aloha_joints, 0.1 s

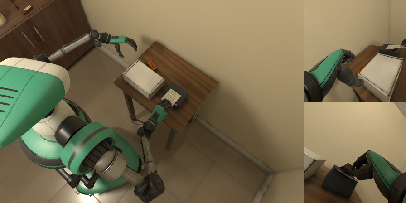R joints 11 57 -60 105 -86 -63 131, 477 -228 887, 91 1 -42, 42 2 91, 0, tips 15 42 123, 20 54 125, 4 53 125, -12 50 121, -28 50 110. L joints 34 39 -29 87 91 -48 -23, 568 134 949, 6 -56 -83, -79 48 -38, 76, tips 15 -1 124, 21 -93 125, 4 -92 125, -13 -93 122, -27 -94 107. Torso joints 309. Base. Camera 56 -476 1998, 31 26 -92, 64 -77 0
[0.587, 0.683, -0.502, 1.515, 1.585, -0.831, -0.393, 0.79, 0.015, -0.001, 0.124, 0.021, -0.093, 0.125, 0.004, -0.092, 0.125, -0.013, -0.093, 0.122, -0.027, -0.094, 0.107, 0.199, 0.987, -1.042, 1.839, -1.498, -1.093, 2.281, 0.00, 0.015, 0.042, 0.123, 0.020, 0.054, 0.125, 0.004, 0.053, 0.125, -0.012, 0.050, 0.121, -0.028, 0.050, 0.110, 0.309, 0.000, 0.000, 0.000]

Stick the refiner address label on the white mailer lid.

[0.587, 0.682, -0.503, 1.513, 1.585, -0.831, -0.394, 0.79, 0.015, -0.001, 0.124, 0.021, -0.093, 0.125, 0.004, -0.092, 0.125, -0.013, -0.093, 0.122, -0.028, -0.094, 0.107, 0.180, 1.081, -0.994, 2.008, -1.406, -1.088, 2.188, 0.00, 0.016, 0.051, 0.120, 0.020, 0.049, 0.123, 0.004, 0.050, 0.124, -0.012, 0.049, 0.121, -0.028, 0.051, 0.110, 0.309, 0.000, 0.000, 0.000]
